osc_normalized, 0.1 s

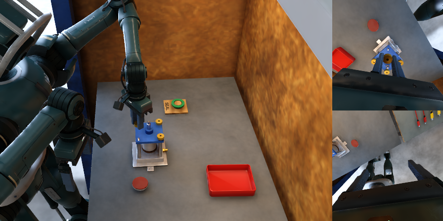R 299 -186 365, 0 0 -100, 0 -100 0, 110. L 361 163 208, 0 -1 -100, -76 65 -1, 23. Base. Camera 610 -768 1105, -12 74 -66, 98 17 2

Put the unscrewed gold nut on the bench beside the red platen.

[0.000, 0.000, 0.000, 0.000, 0.000, 0.000, -1.00, -0.013, -0.034, 0.062, -0.002, -0.003, -0.337, 1.00, 0.000, 0.000, 0.000]
